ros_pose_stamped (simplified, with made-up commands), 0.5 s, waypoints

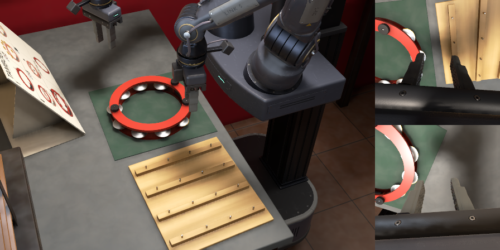R 469 -118 966, 0 0 -100, 48 -88 0, 40. L 336 210 965, 1 1 -100, 18 98 1, 41. Camera 681 1041 1766, -27 -66 -70, -93 37 0
right_pose: {position: {x: 0.4691, y: -0.1184, z: 0.9658}, orientation: {x: -0.968, y: -0.250, z: -0.002, w: 0.002}}
right_gripper: {position: 0.0405}
left_pose: {position: {x: 0.3363, y: 0.2096, z: 0.9648}, orientation: {x: 0.089, y: 0.996, z: 0.003, w: 0.002}}
left_gripper: {position: 0.0405}

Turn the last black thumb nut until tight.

finished: true
